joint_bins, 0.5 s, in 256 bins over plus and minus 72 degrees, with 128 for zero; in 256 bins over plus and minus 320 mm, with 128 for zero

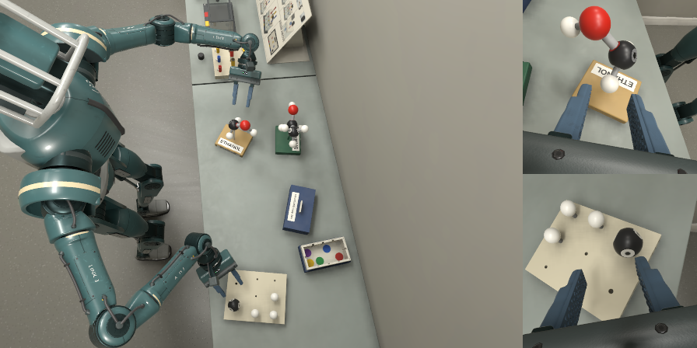R joints 64 72 -97 116 27 -81 -54, 422 -440 105, 38 -55 -75, -88 -46 -11, 53. L joints 58 37 -56 57 -68 91 -94, 524 192 162, -23 -73 -64, -95 30 -1, 40. Torso joints 468. Base. Camera 430 -539 1292, 11 36 -93, 99 -13 6

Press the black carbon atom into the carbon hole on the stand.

128 129 127 126 127 124 121 124 128 127 128 126 128 129 127 92 128 128 128 128
